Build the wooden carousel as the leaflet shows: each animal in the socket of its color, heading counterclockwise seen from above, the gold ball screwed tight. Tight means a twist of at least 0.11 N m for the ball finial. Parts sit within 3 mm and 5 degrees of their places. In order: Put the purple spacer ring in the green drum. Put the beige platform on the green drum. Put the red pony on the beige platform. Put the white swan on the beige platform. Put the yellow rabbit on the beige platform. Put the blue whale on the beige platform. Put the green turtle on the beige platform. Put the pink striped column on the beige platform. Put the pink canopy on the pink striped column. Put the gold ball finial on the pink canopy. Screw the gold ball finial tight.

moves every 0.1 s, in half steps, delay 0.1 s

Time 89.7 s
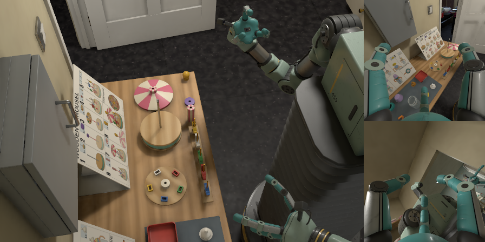C555 R549719493501423436524562425061t500459647i532519647m468519647e602800508 L540735351422525558549466580142t500582647i571459647m429459647e625779311

R435554505453458400500t500507499i493496498m507496498
R433562509452462404500t500502500i504502501m496503501
R432566513452466408500m496502501
R431572521453474412500
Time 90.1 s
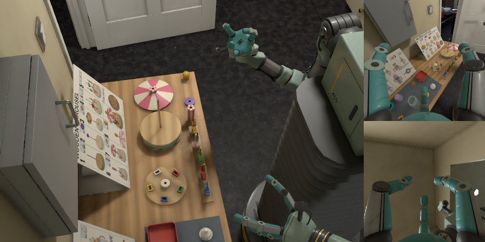C555 R537728495466417456566512426052t500464646i529516646m472517646e617803501 L540735351422525558549466580142t500582647i571459647m429459647e625778311

R430578528455478415500
R432584535457484419500
R435590539458488423500
R437596543460494425500
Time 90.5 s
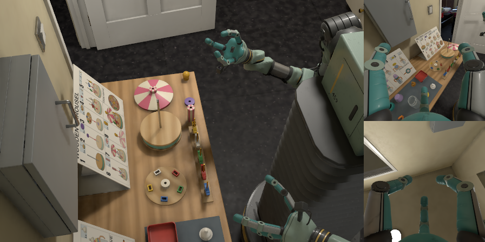C555 R523743500432433470568459439058t500463646i532518647m468518647e629801505 L540735351422525558549466580142t500582647i571459647m429459647e625778311

R441600546460498427500
R445606546462502429500
R449610545462504429500
R453616543466506430500
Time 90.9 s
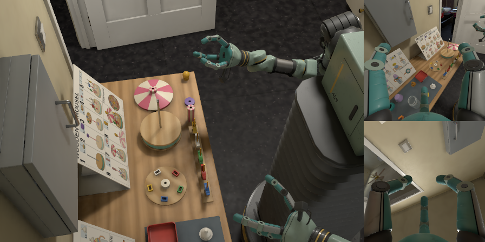C555 R512761507410462481543422455058t500463646i532518647m468518647e634797516 L540735351422525558549466580142t500582647i571459647m429459647e625779311

R459620540468508430500
R468624537470510430500
R476626534472512430500
R487626529473512431500
